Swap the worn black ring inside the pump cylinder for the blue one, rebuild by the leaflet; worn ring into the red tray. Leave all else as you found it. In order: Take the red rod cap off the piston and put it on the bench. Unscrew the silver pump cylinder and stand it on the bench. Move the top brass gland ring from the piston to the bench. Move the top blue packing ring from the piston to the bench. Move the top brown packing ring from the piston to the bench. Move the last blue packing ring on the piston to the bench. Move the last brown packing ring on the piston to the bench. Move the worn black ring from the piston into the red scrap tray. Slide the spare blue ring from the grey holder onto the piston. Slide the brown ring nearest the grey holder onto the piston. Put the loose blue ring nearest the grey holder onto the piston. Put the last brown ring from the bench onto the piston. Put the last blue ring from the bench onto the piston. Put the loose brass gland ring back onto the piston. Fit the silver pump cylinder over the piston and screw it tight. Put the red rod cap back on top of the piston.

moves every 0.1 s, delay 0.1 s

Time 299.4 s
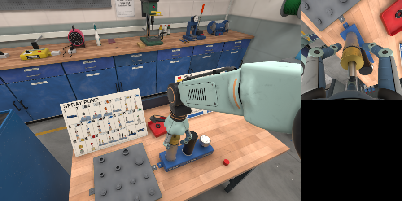C539 R525623335500600500549500587059t500463647i533519647m468519646e546518263

R500500500500445500500
R500500500500445499500
R500500500500445499500
R500500500500445499500
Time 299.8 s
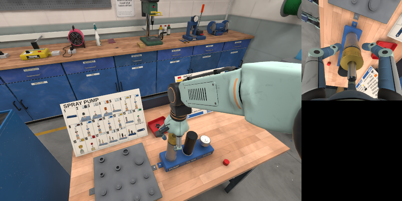C539 R525623335500600500468500595059t500463647i533519647m468519646e546518263

R500500500500445500500
R500500500500445500500
R500500500500446499500
R500500500500446499500
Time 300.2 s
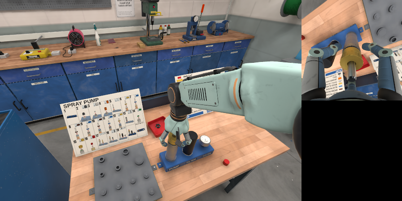C539 R525623335500600500405500530059t500463647i533519647m468519646e546518263

R500500500500445499500
R500500500500444500500
R500500500500445500500
R500500500500446499500
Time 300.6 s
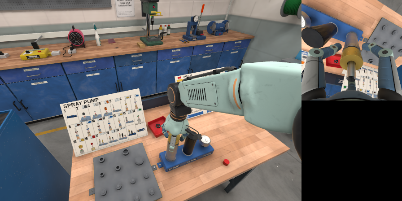C539 R525623335500600500409500459059t500463647i533519647m468519646e546518263

R500500500500445499500
R500500500500446500500
R500500500500445500500
R500500500501448500500
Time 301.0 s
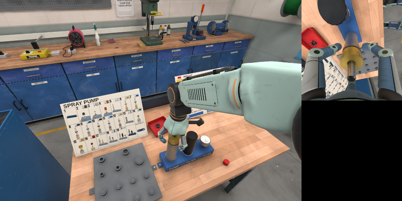C539 R525623335500600500480500402059t500463647i533519647m468519646e546518263

R500500500501469500500
R500500500500489500500
hold
Rt500505500i495497500m504497500
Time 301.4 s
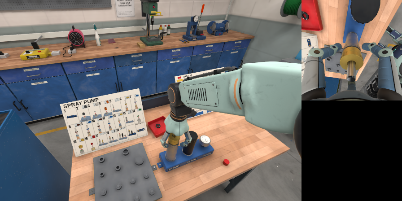C539 R525623335500600500508500400059t500463647i533519647m468519646e546518263

hold
Rt500506500i495497500
Rt500506500i495497499m504498500
Rt500506500i495497500m504498500
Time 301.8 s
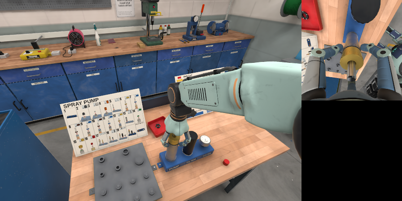C539 R525623335500600500507500400047t500469647i527516647m472516646e546518263

Rt500506500i495497500m504498500
Rt500502500i499499500m501500500
Rt500505498i495497497m505497498
Ri494496497
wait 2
R500500499500523500500
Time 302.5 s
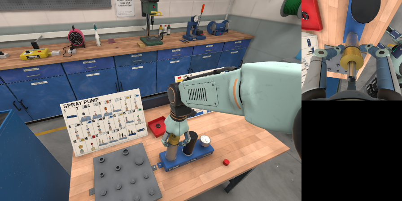C539 R525623335500600500507500400043t500471647i526515647m474515646e546518263

R500500499500546500500
R500500500500553500500
R500500500500555500500i493498498
R500500499500555501500t500506498
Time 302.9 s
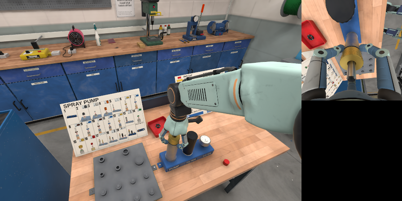C539 R525623335500600500446500416043t500471647i526514647m474515646e546518263

R500500499500556501500
R500500499499555501500
R499499500499555501500
R499499500500555500500
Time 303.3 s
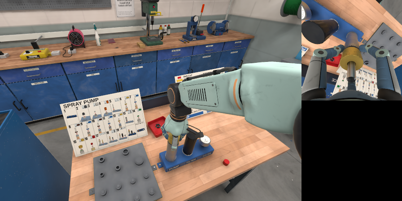C539 R525623335500600500401500484043t500471647i525515646m473515646e546518263

R499500499500555500500
R499500500500556501500
R500499500500555501500
R500499500500555501500
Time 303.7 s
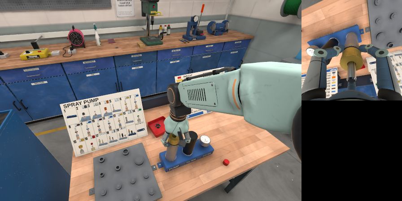C539 R525624335500600500422500562043t500471647i525515646m473515646e546518263

R499500500500555501500
R499500500500554501500
R500499500500554500500
R500499500500556500500
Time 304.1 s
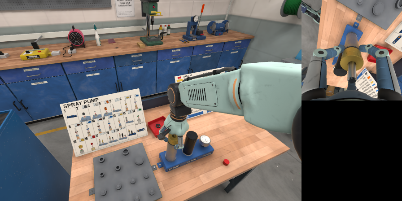C539 R525624335500600500493500600043t500472647i525515646m473515646e546518263

R500500500500556501500i495497498m506496498
R500500500500555501500
R500499500500555500500
R500499500500556500500
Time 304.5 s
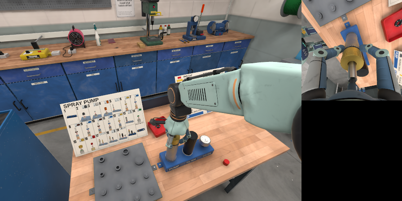C539 R525624335500600500569500572043t500472647i526515647m474516646e546518263

R500500500501556501500
R500500500501555501500
R500499500500554501500
R500499500500554500500
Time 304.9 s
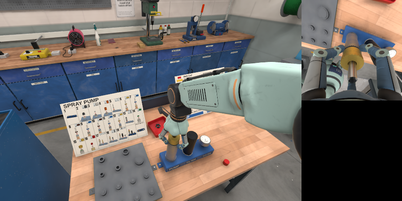C539 R525624335500600500600500496043t500472647i526515647m474515646e546518263

R500499500500555500500t500504499i493498498
R500499499500555501500
R500499499500551501500t500503499i494499499m504497499
R500499499500531500500t500501500i498500500m501499500
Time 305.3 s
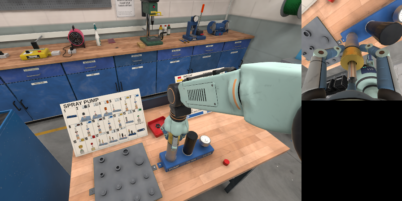C539 R525624335500600500565500424043t500471647i526515647m474515646e546518263

R500500499500511500500t500499500i501501500m499501500
Rt500497500i503502500m497502500
Rt500495500i504503500m495503500
Rt500492499i506504499m494504500
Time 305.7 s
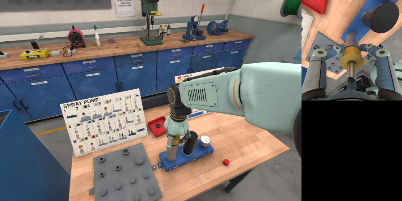C539 R525624335500600500550500413049t500468647i529516647m472516646e546518263

Rt500494499i504503499m496502500
Rt500497500i502501500
hold
hold
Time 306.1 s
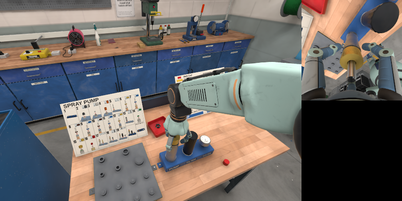C539 R525624335500600500550500413059t500462647i533519647m468518646e546518263

R500500501500478500500
R500500501500456499500
R500500500500448499500
R500500499500447500500
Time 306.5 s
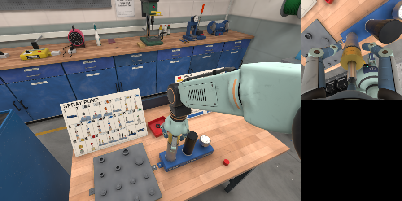C539 R525624335500600500591500459058t500463647i533518647m468518646e546518263

R500500500500446500500
R500500500500447499500
R500500500500447499500
R500500500500447500500
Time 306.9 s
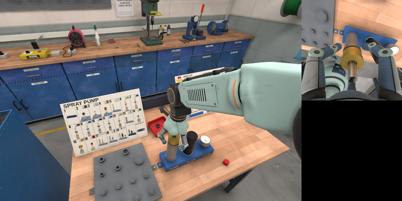C539 R525624335500600500596500528058t500463647i533518647m468518646e546518263

R500500500500447500500
R500500500500448499500
R500500500500447499500
R500500500500447500500
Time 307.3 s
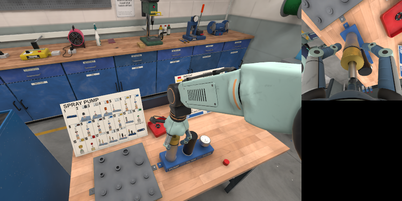C539 R525624335500600500547500589058t500463647i533518647m468518646e546518263

R500500500500447500500
R500500500500447499500
R500500500500447499500
R500500500500447499500
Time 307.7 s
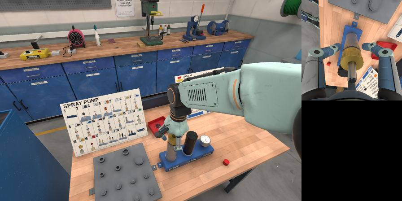C539 R525624335500600500468500595058t500463647i533518647m468518646e546518263

R500500500500447500500
R500500500500447500500
R500500500500447499500
R500500500500447499500
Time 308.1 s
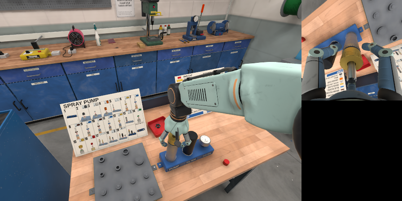C539 R525624335500600500409500543058t500463647i533518647m468518646e546518263

R500500500500448499500
R500500500500447499500
R500500500500447500500
R500500500500450500500
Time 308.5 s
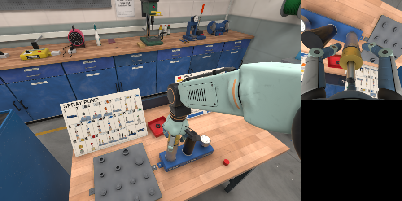C539 R525624335500600500407500464058t500463647i533518647m468518646e546518263

R500500500500470499500
R500500500500489500500
hold
Rt500506500i495498500m504498500
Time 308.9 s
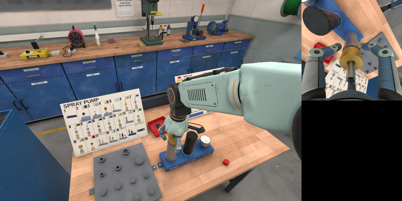C539 R525624335500600500420500440058t500463647i533518647m468518646e546518263

hold
Rt500506500i495497500m504498500
Rt500506500i495497500m504498500
Rt500506500i495497500m504498501
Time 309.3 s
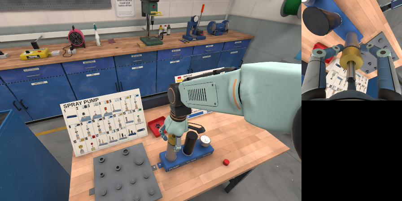C539 R525624335500600500420500441047t500469647i527516647m472516646e546518263

Rt500501500i495497500
Ri500500499m504498500
Rt500503499i498498499m502499499
Rt500508498i494496498m505497498
Ri493496498
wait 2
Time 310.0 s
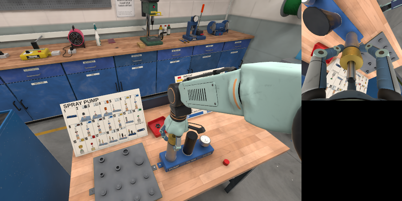C539 R525624335500600500420500441043t500470647i525515647m475515647e546518263

R500500500500521500500
R500500500500542500500
R500500500500549500500
R500500500500549500500
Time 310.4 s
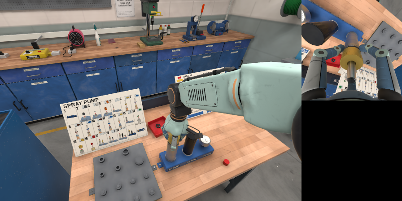C539 R525624335500600500401500486043t500471647i526514647m475516647e546518263

R499500500500550501500
R500500500500551501500m503493498
R500500501500551501500i493500498m502491498
R499500501500551501500i491503498
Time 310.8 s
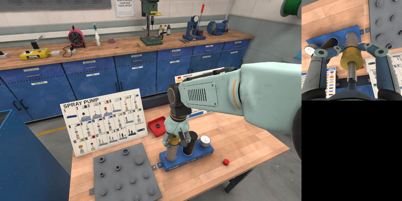C539 R525624335500600500424500565043t500471647i527512647m474515647e546518263

R499500501500550500500
R500500500500550500500
R500500501500550501500
R500500501500550501500m506496498
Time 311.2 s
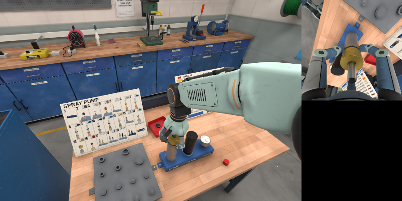C539 R525624335500600500480500598043t500471647i525515646m474514647e546518263

R500500500500551501500
R500500500500547500500
R500500501500530500500
hold
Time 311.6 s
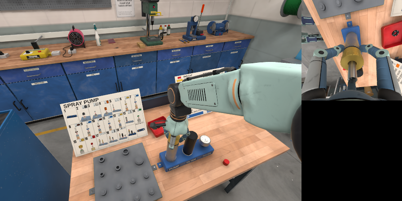C539 R525624335500600500541500591042t500471647i525515646m475516646e546518263

R500500500
hold
Rt500509497i491496498m508491497
Rt500519492i479489491m520484490
R500500500500502500500t500530485i467481480m533477479
R500500500500509500500t500535481i462478473m538475472
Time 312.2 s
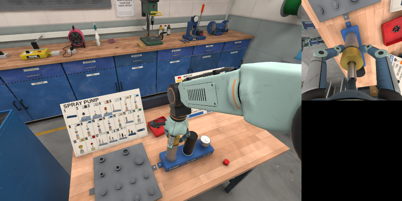C539 R525624335500600500545500589040t500472647i523514646m476516646e546518263

R500500500500516500500t500534481i462479473
R500500500500519500500m536473472
R500500500500519500500i461481473m534472473
R500499500500512500500
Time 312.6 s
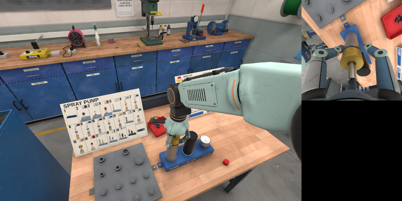C539 R525624335500600500566500575039t500473646i525512646m478518646e546518263

hold
Ri459483473m533470473
hold
R500500500500503501500i459484473m532469473
R500500500500509501500
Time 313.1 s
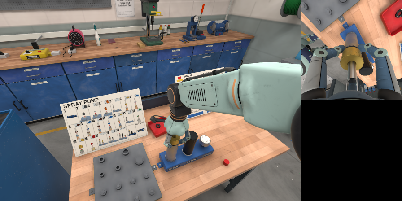C539 R525624335500600500568500573039t500473646i525511646m478518646e546518263

R500499500500514500500
R500499500500517500500i458486473m531467473
R500499500500517500500i457488473m530465472
R500499501500512500500i456490473m528462472
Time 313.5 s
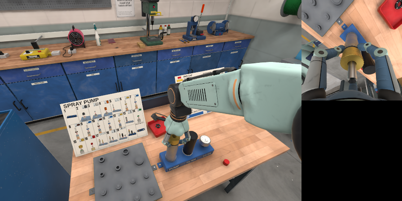C539 R525624335500600500580500559039t500473646i527508646m482521645e546518263

Ri455493473m526460472
hold
Rt501533482i455495474m525458471
Rt501526488i463493481m523465479
Rt500509497i488497496m510489495
Rt500499500i501500500m499501500
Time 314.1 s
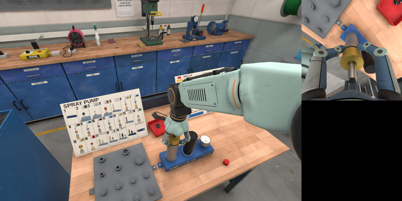C539 R525624335500600500582500558040t500472646i527507646m482522646e546518263

Rt500497500i502502500m497501500
R500500500t500496500i503504500m495502500
Rt500490499i508509500m489502500
Rt500491500i506510501m487498501
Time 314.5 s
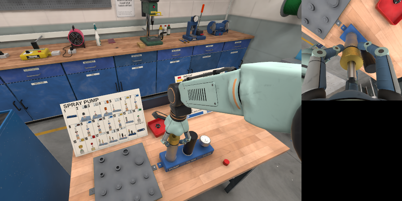C539 R525624335500600500583500556048t500468647i530509646m478524646e546518263

Rt500495500i503508500m490496501
hold
Ri499502500m499497500
hold
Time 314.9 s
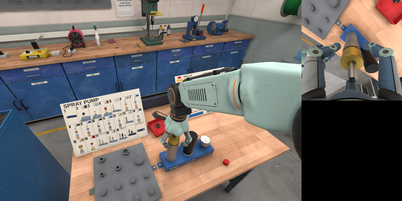C539 R525624335500600500583500555061t500461646i534519647m467520647e546518263

Rm500499500
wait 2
R500492500500499500500
R500482500
R500468500500498500500
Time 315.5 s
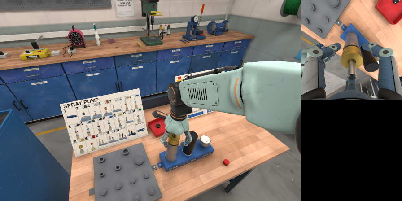C539 R525620335500600500583500556061t500461646i533519647m467520647e547517261

R500458500500497500500
R501454500500497500500
R505458500500497500500t500506500i495497500m505497500
R518471499500497500500t500501500i498499500m502499500
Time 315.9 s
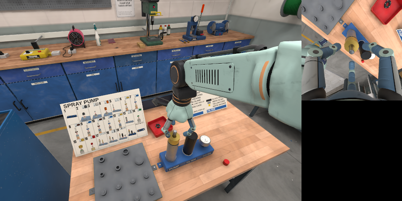C539 R526601335500600501580500560059t500462646i533519647m468519647e549514255

R533487499499497500500t500505499i493496498m506496498
R544497499499497499500t500505500i495498500m504497500
R550502499500497499500t500504500i496498500
R553503498500497500500t500504501i497499501m503498501
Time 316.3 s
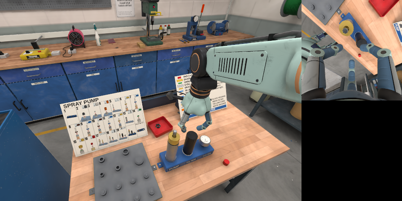C539 R544598335500600500577500563047t500468646i527516646m473516646e552513251

R554503498500496499500t500504500i497498500m504498500
R554503498500496499500t500501500i499500500m501500500
R553503498500497499500t500504499i495497499m505497499
R554504498500497499500t500500501i500499500m501500500
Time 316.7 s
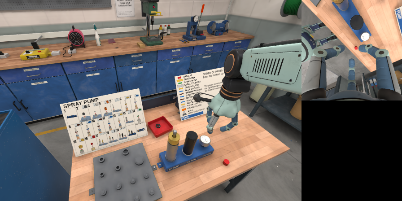C539 R567599334499600500574501568041t500471646i524514646m475514646e554513251

R553506499500496499500t500503499i496497499m504498499
R550513499500496499500t500499500i501500500m499500500
R546522499500496499500t500501500
R534534499500497499500i501501501m499500501
